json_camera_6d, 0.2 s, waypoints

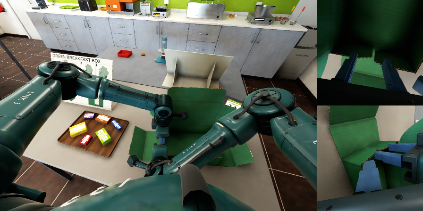R 10 183 518, 5 -2 100, 2 -100 -2, 0. L 19 138 596, 1 66 75, -6 75 -66, 48. Base. Head 12 45. Camera 602, 0 -71 -71
{"right": {"position": [0.010, 0.183, 0.518], "rotation": [-0.999, -0.021, 0.047, 0.020, -1.000, -0.021], "gripper": 0.000}, "left": {"position": [0.019, 0.138, 0.596], "rotation": [0.998, 0.039, -0.049, -0.062, 0.748, -0.660], "gripper": 0.048}, "base": [0.000, 0.000, 0.000], "head": [0.211, 0.786]}

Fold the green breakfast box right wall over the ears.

{"right": {"position": [0.010, 0.182, 0.519], "rotation": [-0.999, -0.021, 0.046, 0.020, -1.000, -0.020], "gripper": 0.000}, "left": {"position": [0.017, 0.148, 0.606], "rotation": [0.998, 0.039, -0.049, -0.061, 0.756, -0.652], "gripper": 0.048}, "base": [0.000, 0.000, 0.000], "head": [0.208, 0.784]}
